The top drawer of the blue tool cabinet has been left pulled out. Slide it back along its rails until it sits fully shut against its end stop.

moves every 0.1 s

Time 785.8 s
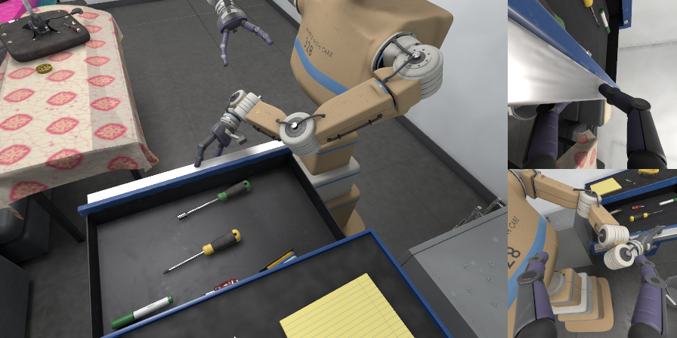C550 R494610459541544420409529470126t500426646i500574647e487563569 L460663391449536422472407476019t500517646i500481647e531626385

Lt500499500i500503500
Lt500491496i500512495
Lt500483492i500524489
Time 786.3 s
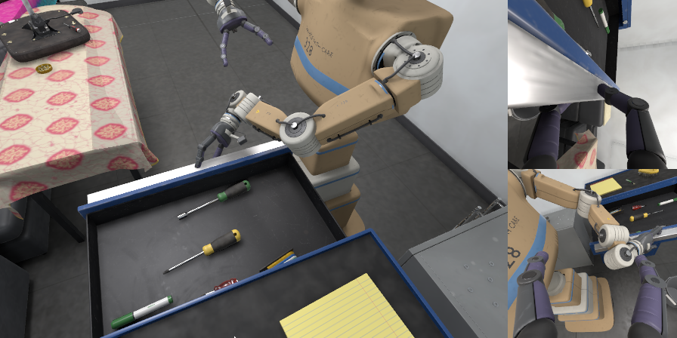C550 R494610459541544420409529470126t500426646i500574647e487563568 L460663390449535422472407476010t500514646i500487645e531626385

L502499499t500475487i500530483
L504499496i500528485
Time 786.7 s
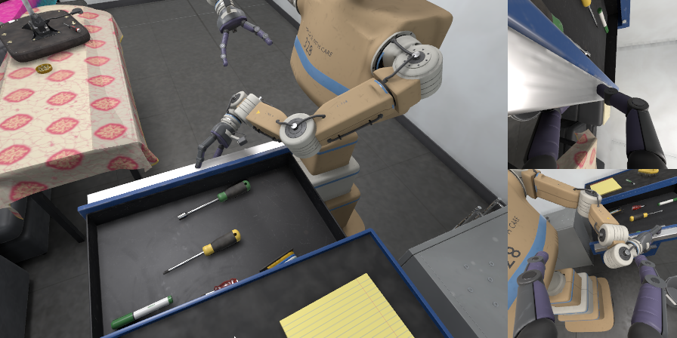C550 R494610460541544420409529470126t500426646i500574647e487563569 L460663389448534422472407477007t500513645i500489643e531626383

L510499481
L511500477502497499500
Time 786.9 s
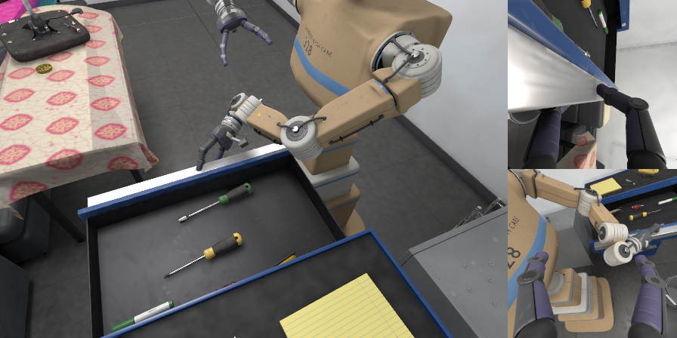C550 R494610460541544420409529470126t500426646i500574647e487563568 L461663386449534421472407477007t500513645i500489643e532627380

L513500475
L514499472501497499500
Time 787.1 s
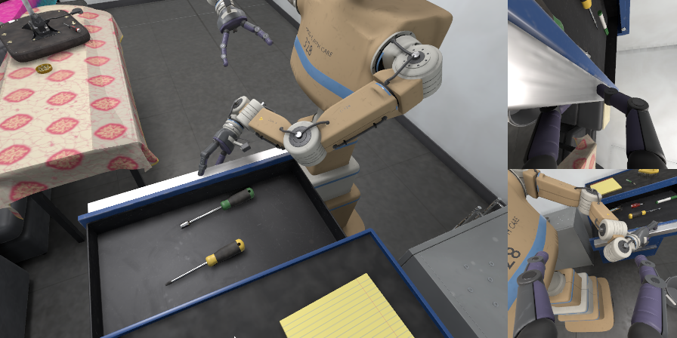C550 R494610459541544420409529470126t500426646i500574647e487563568 L463663383450534421473407477007t500513645i500489643e533627376

L515499469501497498500
L516500465501496498500i500526487
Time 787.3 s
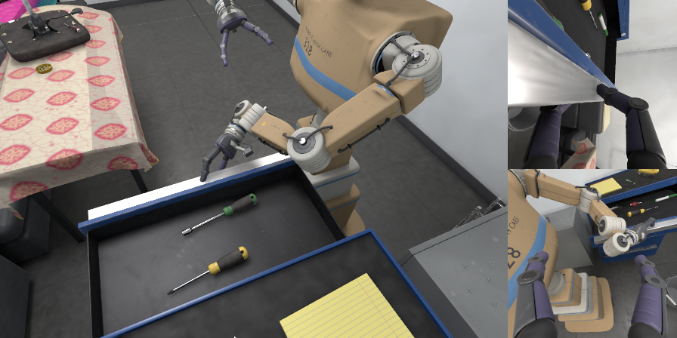C550 R494610459541544420409529470126t500426646i500574647e487563568 L466663376451534420473407477007t500513645i500489643e536628371

L517500463
L519500459502496499500
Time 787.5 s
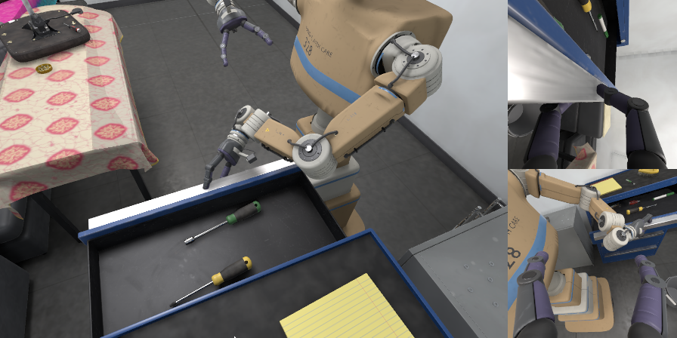C550 R494610459541544420409529470126t500426646i500574647e487563568 L468663369452534419472407477007t500513645i500489643e538628366

L519500456502496499500
L521500453501495498500
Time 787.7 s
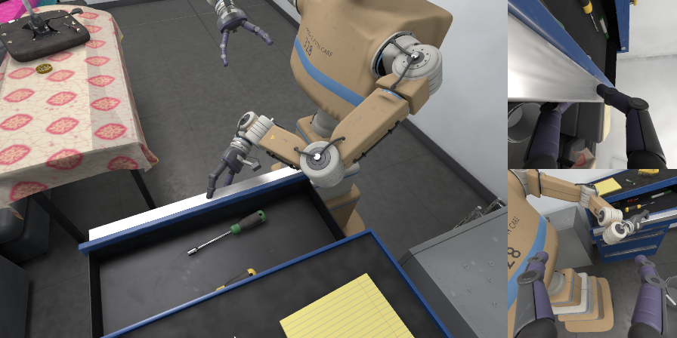C550 R494610459541544420409529470126t500426646i500574647e487563568 L472663361454534418473407476007t500513645i500489643e542628359

L521500453501495498500
L520500454502495499500e522494471
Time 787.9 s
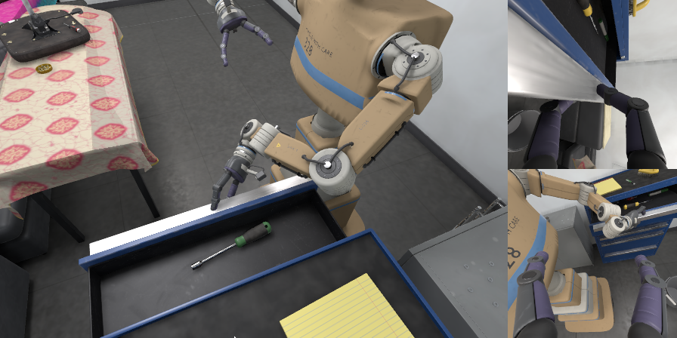C550 R494610459541544420409529470126t500426646i500574647e487563568 L475663352456534417473407476007t500513645i500489643e547627353

L520500455502496499500
L519500457501496499500
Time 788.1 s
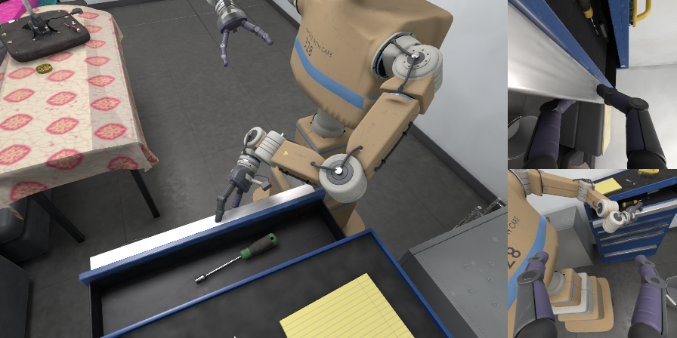C550 R494610459541544420409529470126t500426646i500574647e487563569 L479663343458534416473407475007t500513645i500489643e551625347

L518500460501496498500i500525488
L516500464502496498500
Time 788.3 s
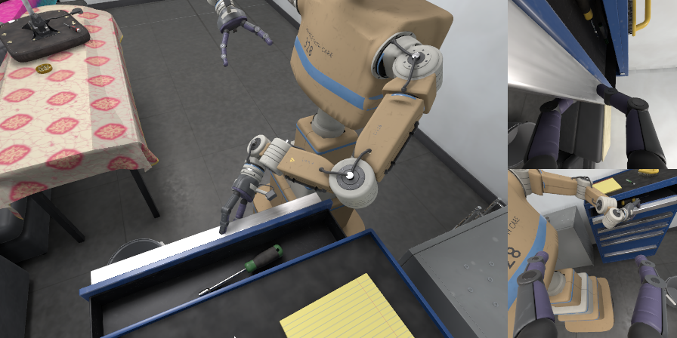C550 R494610459541544420409529470126t500426646i500574647e487563569 L482663335459534415473407476007t500513645i500489643e555623343

L515500466502496499500
L514500469502496499500
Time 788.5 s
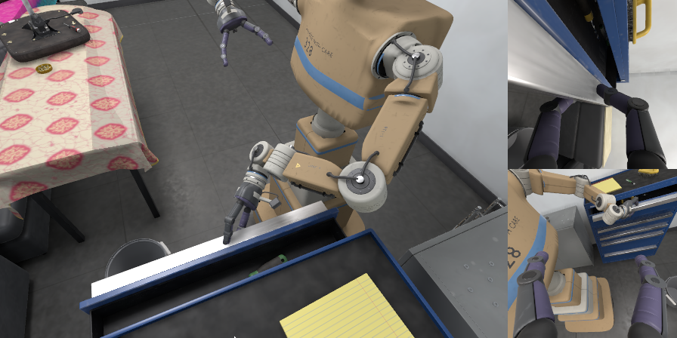C550 R494610459541544420409529470126t500426646i500574647e487563569 L485663329461534415473407475007t500513645i500489643e559622340

L514500471
L513500474502497499500
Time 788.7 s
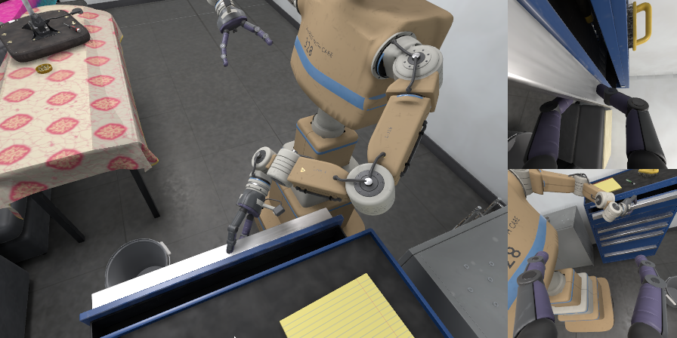C550 R494610459541544420409529470126t500426646i500574647e487563569 L487662323462534414473407475007t500513645i500489643e561621337

L511500477
L510500479
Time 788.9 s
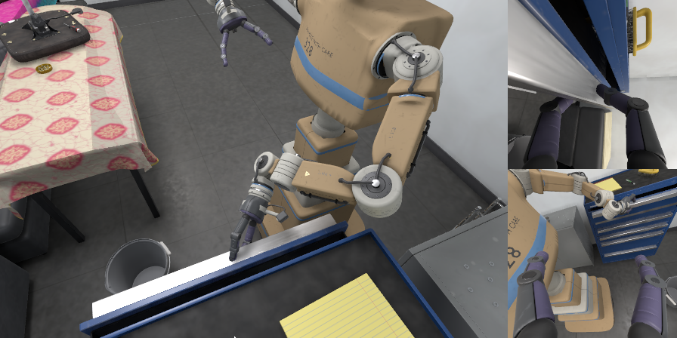C550 R494610459541544420409529470126t500426646i500574647e487563569 L488662320463534414473407475007t500513645i500489643e564619336

L509500482502498499500
L508501485
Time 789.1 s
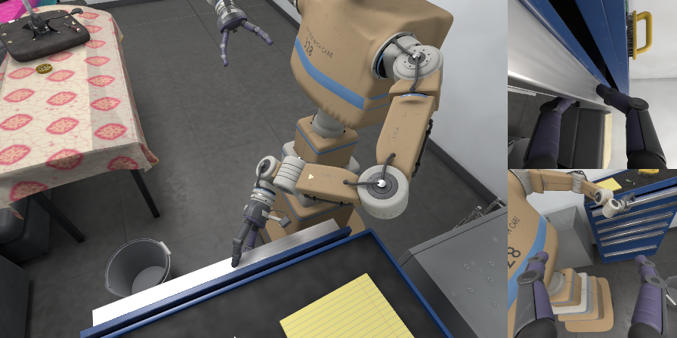C550 R494610459541544420409529470126t500426646i500574647e487563569 L490662316463534414473407475007t500513645i500489643e565618334

L506500489
L506500491
